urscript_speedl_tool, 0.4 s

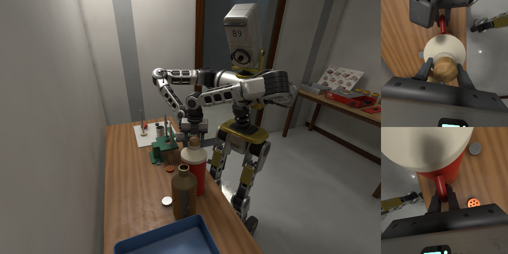R -5 610 807, 13 87 -49, -97 0 -25, 16. L 19 483 715, -1 100 1, 100 1 -4, 56. Base. Camera 753, 0 48 88, 100 -1 0

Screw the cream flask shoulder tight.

speedl(in_tool([0.000, 0.000, 0.000, 0.00, 0.00, 0.00]), a=5) # right
rq_move(255) # right
speedl(in_tool([0.000, -0.001, 0.000, 0.00, 0.00, 0.10]), a=5) # left
rq_move(149) # left
set_base([0.000, 0.000, 0.000])
